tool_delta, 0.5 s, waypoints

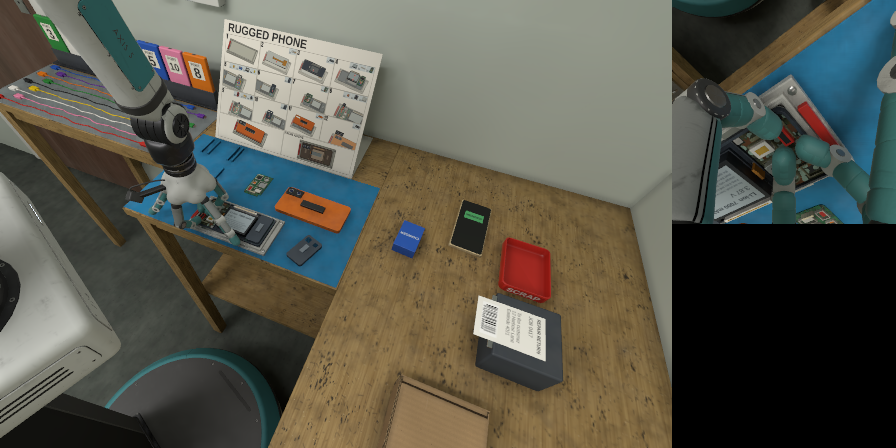R -278 587 473, 0 100 0, 37 0 93, 16, tips 0 -16 133, 106 -35 135, 10 13 133, -9 12 132, -113 -36 129. Base. Camera 604, 3 79 62, 100 -4 0

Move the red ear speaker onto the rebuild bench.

R500500500500500500484t500506500i507498494m497496500r502497501l500500500 B500500500
